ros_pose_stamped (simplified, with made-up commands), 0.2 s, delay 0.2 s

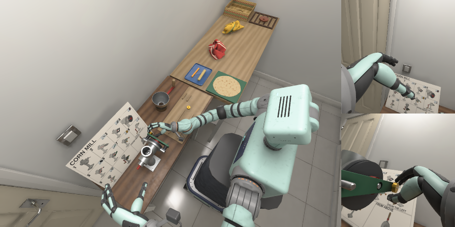R 521 149 170, 50 76 -41, 64 0 77, 38, tips 13 14 105, 18 64 105, 4 65 105. L 370 419 515, 61 -61 -50, -77 -60 -22, 81, tips 13 10 103, 18 -89 104, 3 -89 105. Base. Camera 244 391 982, 27 -43 -86, -85 -53 0
right_pose: {position: {x: 0.5207, y: 0.1495, z: 0.1702}, orientation: {x: 0.454, y: 0.707, z: 0.542, w: 0.004}}
right_gripper: {position: 0.0380}
right_thumb: {thumb_x: 0.0126, thumb_y: 0.0139, thumb_z: 0.1047}
right_index: {index_x: 0.0175, index_y: 0.0643, index_z: 0.1054}
right_middle: {middle_x: 0.0037, middle_y: 0.0649, middle_z: 0.1054}
left_pose: {position: {x: 0.3697, y: 0.4186, z: 0.5153}, orientation: {x: 0.751, y: -0.431, z: 0.483, w: 0.130}}
left_gripper: {position: 0.0806}
left_thumb: {thumb_x: 0.0127, thumb_y: 0.0103, thumb_z: 0.1033}
left_index: {index_x: 0.0178, index_y: -0.0890, index_z: 0.1043}
left_middle: {middle_x: 0.0034, middle_y: -0.0895, middle_z: 0.1053}
base: {forward: 0.0000, left: 0.0000, turn_left: 0.000}

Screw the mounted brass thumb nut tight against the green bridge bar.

right_pose: {position: {x: 0.5217, y: 0.1496, z: 0.1697}, orientation: {x: 0.455, y: 0.707, z: 0.542, w: 0.004}}
right_gripper: {position: 0.0283}
right_thumb: {thumb_x: 0.0126, thumb_y: 0.0189, thumb_z: 0.1047}
right_index: {index_x: 0.0175, index_y: 0.0593, index_z: 0.1054}
right_middle: {middle_x: 0.0037, middle_y: 0.0599, middle_z: 0.1054}
left_pose: {position: {x: 0.3695, y: 0.4185, z: 0.5154}, orientation: {x: 0.752, y: -0.431, z: 0.483, w: 0.130}}
